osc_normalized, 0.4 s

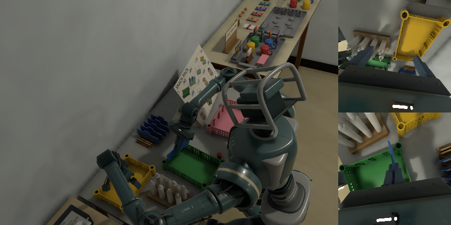R 417 21 113, 13 48 -87, 97 -25 1, 3. L 478 316 197, -3 -26 -97, 100 -8 -1, 110. Base. Camera -150 789 1291, 43 -57 -70, -85 -52 -10

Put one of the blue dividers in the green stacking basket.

[-0.139, 0.003, -0.006, 0.004, 0.007, 0.192, 1.00, 0.000, 0.000, 0.000, 0.000, 0.000, 0.000, -1.00, 0.000, 0.000, 0.000]
